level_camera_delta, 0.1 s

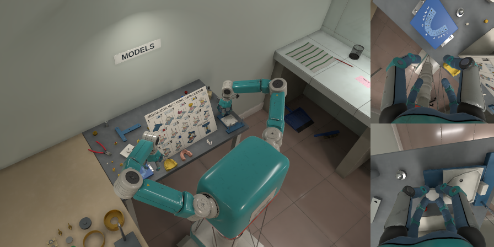R 274 1434 1308, 1 100 0, -31 0 -95, 21, tips 0 -17 123, 17 0 123, 0 18 123, -17 0 122. L -147 1340 847, 0 100 0, -58 0 81, 61, tips 0 37 124, 37 0 123, 0 -37 123, -38 0 123. Base. Camera 1474, 1 77 64, 100 -2 0

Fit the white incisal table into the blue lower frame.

R500509500500500500485t500506497i492500496m500491496r508500496 L500500500500500500501t500500499i500500500m500500500r500500500 B500500500
